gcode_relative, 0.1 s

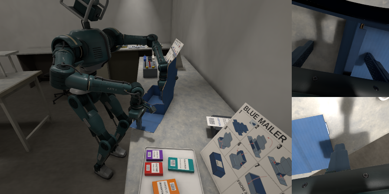R 503 -296 41, 1 1 -100, 3 -100 -1, 0. L 512 129 14, 8 -2 -100, 1 -100 2, 109. Base. Camera 794 -857 551, -36 81 -47, 92 39 -4

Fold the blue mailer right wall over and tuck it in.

T1 G91 G1 X0.0 Y-0.4 Z-5.4 A0.0 B0.0 C0.0 S0.3
T2 G91 G1 X0.0 Y0.0 Z0.0 A0.0 B0.0 C0.0 S110.0
